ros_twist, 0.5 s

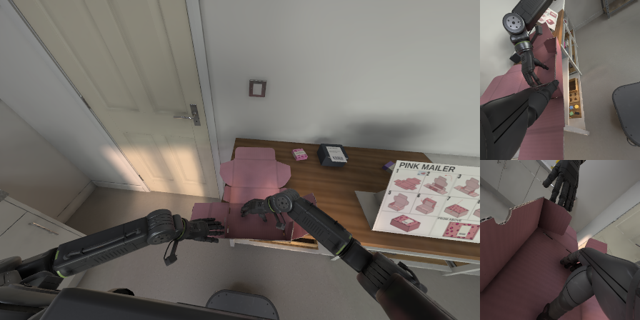R 429 -11 873, 1 4 -100, 12 99 4, 81, tips 13 -11 103, 18 89 104, 3 90 105, -11 90 102, -24 88 85. L 296 174 920, -7 10 -99, -53 84 12, 23, tips 47 -87 63, 22 -118 85, 3 -127 88, -15 -122 82, -33 -104 71. Base. Head 7 46. Camera 129 11 1539, 68 9 -72, 13 -99 0

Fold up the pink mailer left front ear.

right_twist: {linear: {x: 0.001, y: 0.000, z: 0.000}, angular: {x: 0.00, y: 0.00, z: 0.00}}
right_gripper: {position: 0.081}
right_thumb: {thumb_x: 0.000, thumb_y: 0.000, thumb_z: 0.000}
right_index: {index_x: 0.000, index_y: 0.000, index_z: 0.000}
right_middle: {middle_x: 0.000, middle_y: 0.000, middle_z: 0.000}
right_ring: {ring_x: 0.000, ring_y: 0.000, ring_z: 0.000}
right_little: {little_x: 0.000, little_y: 0.000, little_z: 0.000}
left_twist: {linear: {x: -0.001, y: 0.008, z: 0.000}, angular: {x: 0.00, y: 0.00, z: 0.00}}
left_gripper: {position: 0.024}
left_thumb: {thumb_x: 0.000, thumb_y: 0.000, thumb_z: 0.000}
left_index: {index_x: 0.000, index_y: 0.000, index_z: -0.002}
left_middle: {middle_x: 0.000, middle_y: -0.001, middle_z: 0.001}
left_ring: {ring_x: 0.000, ring_y: 0.000, ring_z: 0.000}
left_little: {little_x: 0.000, little_y: 0.000, little_z: 0.000}
cmd_vel: {linear: {x: 0.000, y: 0.000}, angular: {z: 0.000}}
head: {pan: 0.00, tilt: 0.00}
